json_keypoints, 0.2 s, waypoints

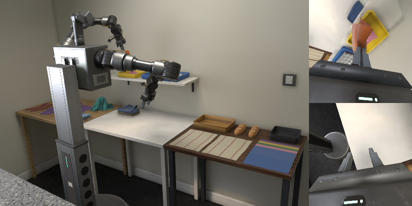R 360 -257 1060, 16 50 -85, 98 -3 17, 50. L 629 200 1390, 33 1 -94, 80 52 29, 4. Base. Camera -1066 -1552 1645, 73 62 -29, 63 -77 -6
{"right": {"points": [339.9, -316.5, 1162.8, 325.3, -256.2, 1054.3, 394.0, -258.0, 1066.5]}, "left": {"points": [589.3, 198.1, 1503.7, 638.1, 206.1, 1393.7, 619.2, 193.7, 1386.9]}, "base": [0.0, 0.0, 0.000]}

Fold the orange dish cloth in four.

{"left": {"points": [610.1, 199.4, 1503.2, 663.6, 207.6, 1395.3, 641.7, 196.3, 1386.8]}}
